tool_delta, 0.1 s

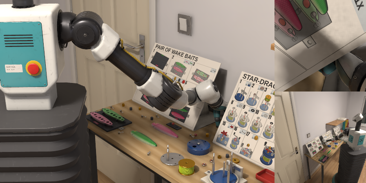R 349 834 1637, 12 99 -12, 71 0 71, 5, tips 17 32 107, 18 61 108, 6 43 74, -10 40 66, -22 39 59. Base. Camera 837, -1 38 93, 100 2 0

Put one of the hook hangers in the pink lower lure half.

R500500501500500500495t500505500i501495500m500501500r500500500l501500500 B500500500
